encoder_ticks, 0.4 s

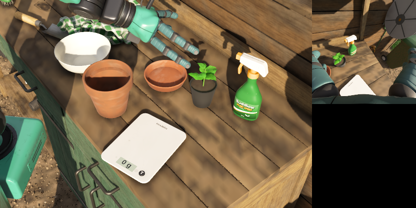R joints 52 6 131 61 -26 33, 297 -454 366, 18 -84 -51, -93 -31 18, 126, tips 18 -101 127, 18 101 129, -18 101 129, -18 -101 129. Torso joints 893. Camera -521 -507 971, 70 11 -71, 14 -99 -2
2635,2112,3536,2744,1755,2425,126,18,-101,127,18,101,129,-18,101,129,-18,-101,129,893

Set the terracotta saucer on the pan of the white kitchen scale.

2546,2201,3465,2985,1822,2300,126,18,-102,127,18,102,129,-18,102,129,-18,-102,129,893
